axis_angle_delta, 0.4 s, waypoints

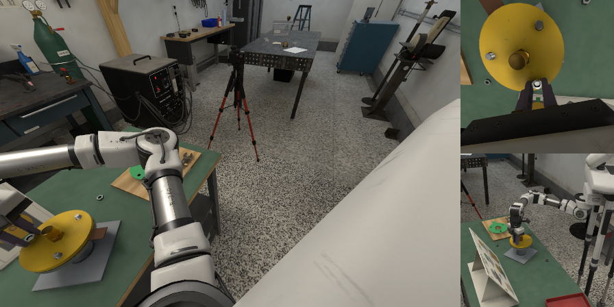R 668 255 135, 0 0 -100, -73 68 0, 19. Base. Camera 237 -49 574, 59 -43 -68, -59 -81 0

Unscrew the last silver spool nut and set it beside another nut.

position: -0.1 -0.1 0.0; rotation: -0.05 0.04 1.00 7.3; gripper: 2.9
base: 0.0 0.0 0.0
